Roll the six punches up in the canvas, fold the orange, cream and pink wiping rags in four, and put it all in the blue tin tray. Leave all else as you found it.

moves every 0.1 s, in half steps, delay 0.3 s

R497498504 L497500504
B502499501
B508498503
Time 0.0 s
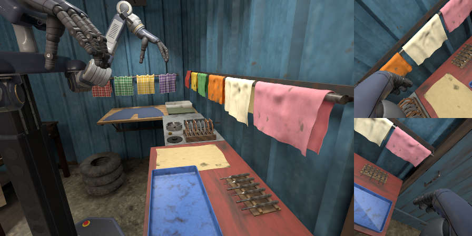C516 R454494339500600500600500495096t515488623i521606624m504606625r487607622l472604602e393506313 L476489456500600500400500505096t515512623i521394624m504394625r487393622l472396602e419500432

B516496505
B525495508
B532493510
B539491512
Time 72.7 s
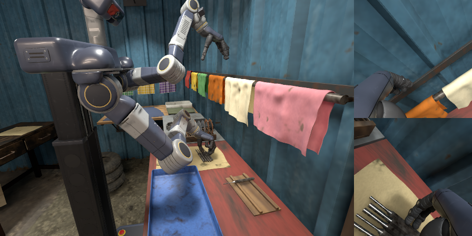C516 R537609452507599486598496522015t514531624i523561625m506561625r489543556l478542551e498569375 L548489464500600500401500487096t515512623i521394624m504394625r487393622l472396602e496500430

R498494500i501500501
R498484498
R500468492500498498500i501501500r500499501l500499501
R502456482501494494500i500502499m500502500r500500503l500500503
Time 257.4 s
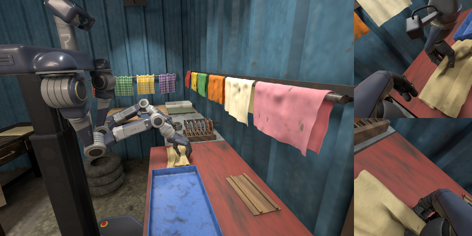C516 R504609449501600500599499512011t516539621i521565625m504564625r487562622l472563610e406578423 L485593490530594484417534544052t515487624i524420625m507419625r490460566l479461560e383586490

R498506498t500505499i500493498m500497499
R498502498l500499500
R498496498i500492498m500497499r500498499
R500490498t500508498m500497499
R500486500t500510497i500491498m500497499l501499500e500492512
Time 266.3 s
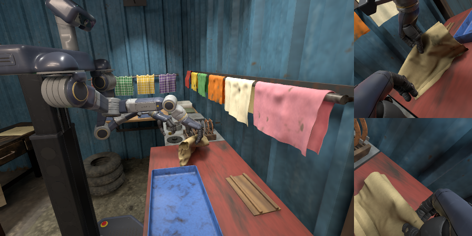C516 R521590451501600500599499512000t523546621i515561625m504552623r487552622l473554609e418543455 L485594490530594484417534544052t515487624i524420625m507419625r490460566l479461560e383586490

hold
hold
hold
hold
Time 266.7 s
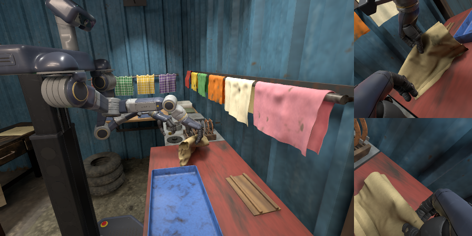C516 R521590451501600500599499512000t523546621i515561625m504552623r487552622l473554609e418543455 L485594490530594484417534544052t515487624i524420625m507419625r490460566l479461560e383586490

hold
hold
hold
hold
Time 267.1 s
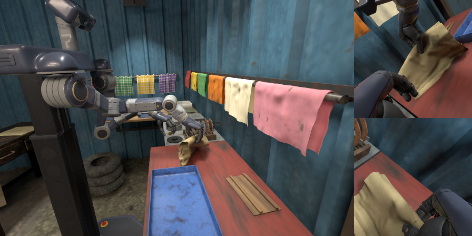C516 R521590451501600500599499512000t523546621i515561625m504552623r487552622l473554609e418543455 L485594490530594484417534544052t515487624i524420625m507419625r490460566l479461560e383586490

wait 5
R498494498 L498496498
R498484498e504484501 L498486498e497486504
R498466498e502468500 L498472498e497470504
R496454497e502458500 L496458497e500460500
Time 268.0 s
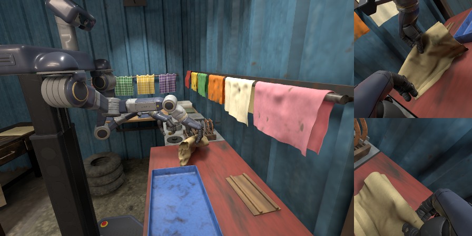C516 R521590451501600500599499512000t523546621i515561625m504552623r487552622l473554609e418543455 L485593490530594484417534544052t515487624i524420625m507419625r490460566l479461560e383586490

R496452497e502456500 L496456499e502458498
R498458498e504458499 L498460498e500458500
R498472498e504474499 L498474498e500472500
hold
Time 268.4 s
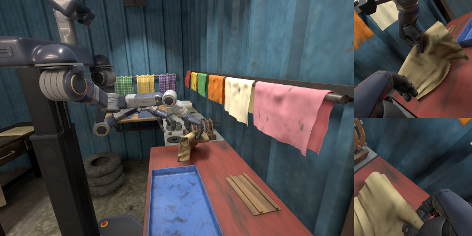C516 R521582451501600500599499512000t523546621i515561625m504552623r487552622l473554609e418535455 L485585490530594484417534544052t515487624i524420625m507419625r490460566l479461560e383578490

hold
R498494500
hold
hold
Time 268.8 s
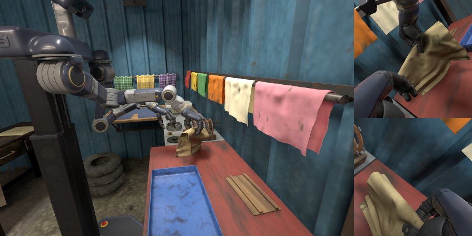C516 R521579451501600500599499512000t523546621i515561625m504552623r487552622l473554609e418532455 L485583490530594484417534544052t515487624i524420625m507419625r490460566l479461560e383575491

hold
hold
hold
hold
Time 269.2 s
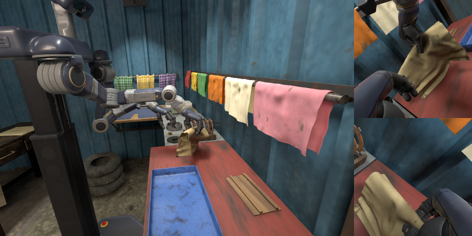C516 R521578451501600500599499512000t523546621i515561625m504552623r487552622l473554609e418532455 L485582490530594484417534544052t515487624i524420625m507419625r490460566l479461560e383575490

hold
hold
hold
hold
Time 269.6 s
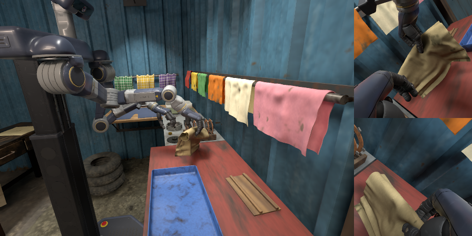C516 R521578451501600500599499512000t523546621i515561625m504552623r487552622l473554609e418532455 L485582490530594484417534544052t515487624i524420625m507419625r490460566l479461560e383575490

hold
hold
hold
hold
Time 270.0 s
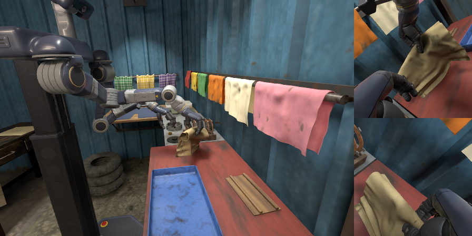C516 R521578451501600500599499512000t523546621i515561625m504552623r487552622l473554609e418532455 L485582490530594484417534544052t515487624i524420625m507419625r490460566l479461560e383575490

hold
hold
hold
R495496497502498500500 L496496501
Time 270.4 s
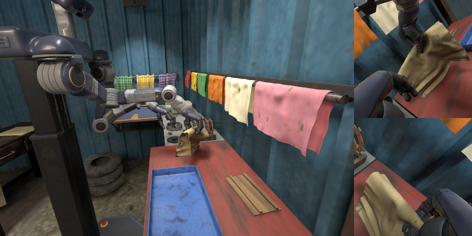C516 R521578451501600500599499512000t523546621i515561625m504552623r487552622l473554609e418532455 L485582490530594484417534544052t515487624i524420625m507419625r490460566l479461560e383575490

R491496496502496500500e497514493 L493496505500502498500
R485496495504494501500e494524489 L490494510500506498500
R479494494506492501500e490522490 L489494516498508498500
R475494493506490499500e487520491 L486492520498510498500
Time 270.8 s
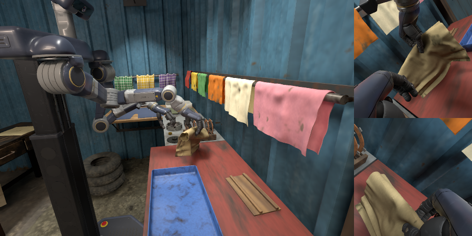C516 R520578451500600500599500513000t523546621i515561625m504552623r487552622l473554609e418532455 L485582490530594484417535544052t515487624i524420625m507419625r490460566l479461560e383575490

R473492494506488499500e488520489 L483490521498510498500
R473492494508488502500e492522488 L486490520498510498500
R477492493508486502500e497522487 L486490518498510498500
R479494494506486501500e497522487 L487492516498508498500
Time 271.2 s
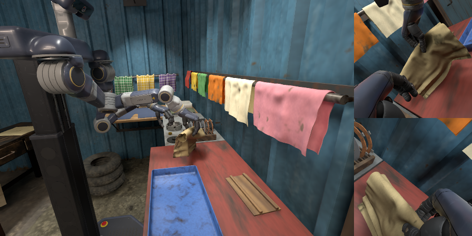C516 R516578451500600504598499519000t523546621i515561625m504552623r487552622l473554609e415537453 L482581494531593481421536549052t515487624i524420625m507419625r490460566l479461560e385575489

R479492494506486499500e497520487 L489492514498508498500
R481492494506486499500e498520487 L490492510500508498500
R482490496504486499500e503520486 L490492510500506500500
R484490497504486499500 L490494508498506500500
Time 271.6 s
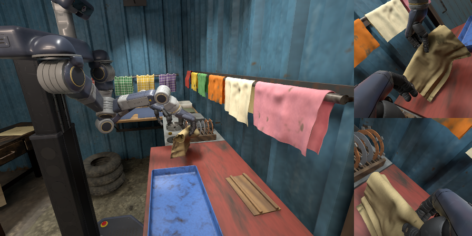C516 R511577450499600508596499529000t523546621i515561625m504552623r487552622l473554609e414542450 L480579498531592477425539554052t515487624i524420625m507419625r490460566l479461560e389576488

R485492495504486499500 L493494507
R485492495506486499500 L493494505500504498500
R487490495504486499500 L491494504500506498500
R487490495504486499500 L493494505
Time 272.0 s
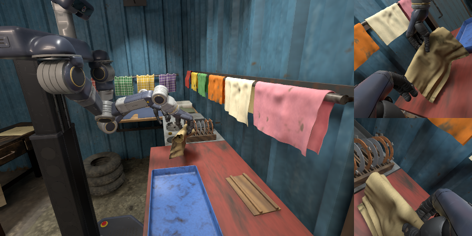C516 R508576450499599511592496540000t523546621i515561625m504552623r487552622l473554609e413546447 L478578501531592475429540557052t515487624i524420625m507419625r490460566l479461560e394576487

R489490496504486499500 L493494505498504500500
R489490496504488499500 L493496505498504500500
R491490496504486499500 L495496503500504498500
R491490496504486499500 L494496501500504498500
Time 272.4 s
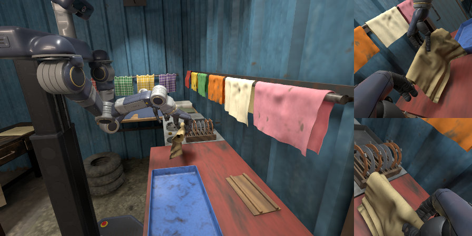C516 R505575449499599514587494549000t523546621i515561625m504552623r487552622l473554609e414547446 L477577502531591474431541560052t515487624i524420625m507419625r490460566l479461560e397576487

R491490496502486498500 L494496501
R493490496502488498500e510486510 L496496501498502500500
R495492497502490498500e509466524
R494494499502492498500e509458528
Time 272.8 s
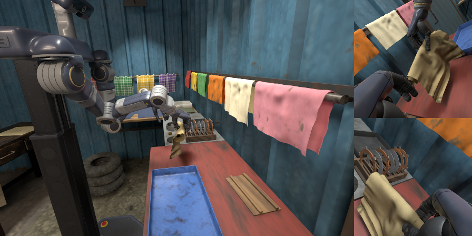C516 R503573449498599516580492559000t523546621i515561625m504552623r487552622l473554609e416548445 L476576503531591472433542561052t515487624i524420625m507419625r490460566l479461560e399576487

R494494499502494500500e507460526 L496498499
Re507474516
hold
hold
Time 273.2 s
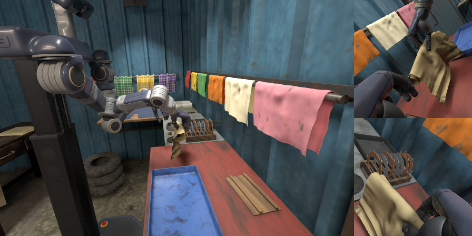C516 R502573449498598517577491563000t523546621i515561625m504552623r487552622l473554609e417542449 L476576504531591471433542561052t515487624i524420625m507419625r490460566l479461560e400576487

hold
hold
hold
L497498495
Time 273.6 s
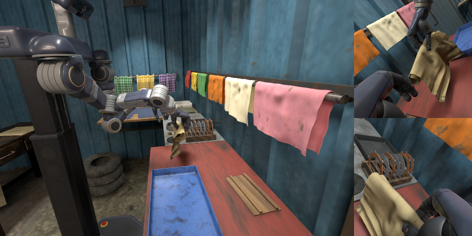C516 R502572449497598517577491564000t523546621i515561625m504552623r487552622l473554609e418539451 L475576504531591471433542561052t515487624i524420625m507419625r490460566l479461560e400576487

hold
hold
hold
hold
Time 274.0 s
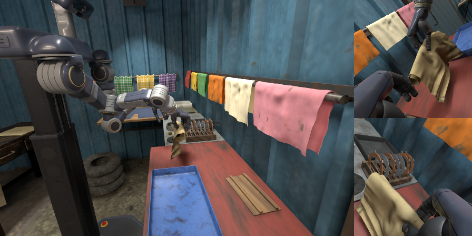C516 R502572449497598517577491564000t523546621i515561625m504552623r487552622l473554609e418539451 L475576503531591471433542561052t515487624i524420625m507419625r490460566l479461560e400576487

B500497500
B501490500
B502479500
B503467500
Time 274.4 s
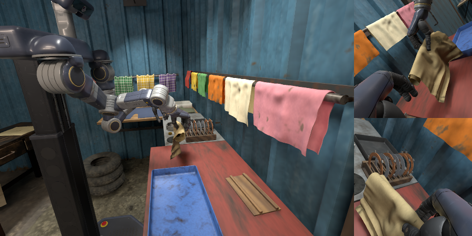C516 R502572449497598517577491564000t523546621i515561625m504552623r487552622l473554609e418539451 L475576503531591471433542561052t515487624i524420625m507419625r490460566l479461560e400576487

B504457499
B505449499
B505443500
B506439500
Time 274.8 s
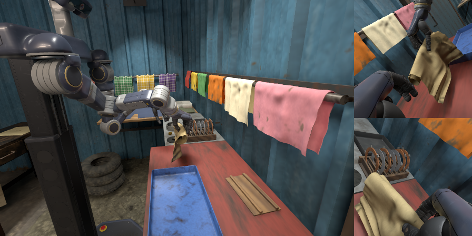C516 R505572439497599517577491564000t523546621i515561625m504552623r487552622l473554609e420539443 L478576493531590471433543561052t515487624i524420625m507419625r490460566l479461560e401576479

B506436499
B506435499
B506436500
L496498497 B506440500
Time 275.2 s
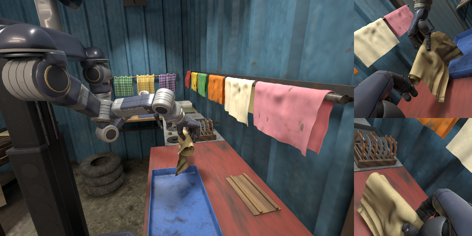C516 R510572413497598517577491563000t523546621i515561625m504552623r487552622l473554609e425539419 L483576467531591471434542562052t515487624i524420625m507419625r490460566l479461560e407576455

B505445499
B504452499
B503461500
B503471500
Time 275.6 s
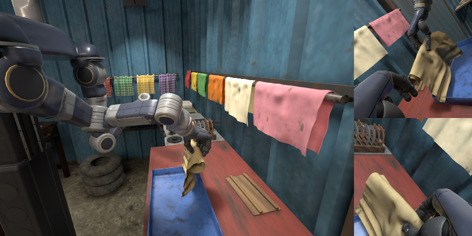C516 R516573385497598518577491563000t523546621i515561625m504552623r487552622l473554609e431539391 L489576440531591471434542562052t515487624i524420625m507419625r490460566l479461560e413576427

B502482500
hold
hold
hold
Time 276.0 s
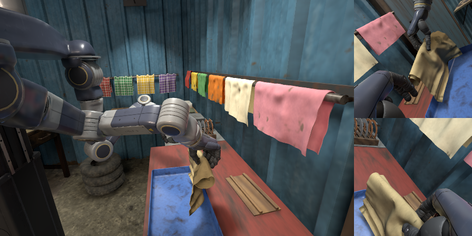C516 R519572369497598518577491563000t523546621i515561625m504552623r487552622l473554609e434539374 L493575424531591472434542562052t515487624i524420625m507419625r490460566l479461560e417576410

hold
hold
hold
hold
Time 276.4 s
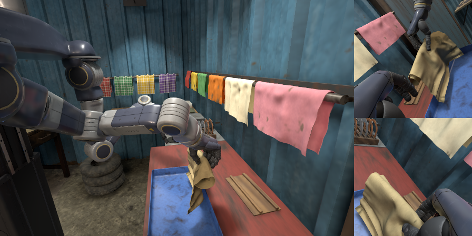C516 R519572370497598517577491563000t523546621i515561625m504552623r487552622l473554609e435539372 L492576425531591471434543562052t515487624i524420625m507419625r490460566l479461560e417576408

hold
hold
hold
hold
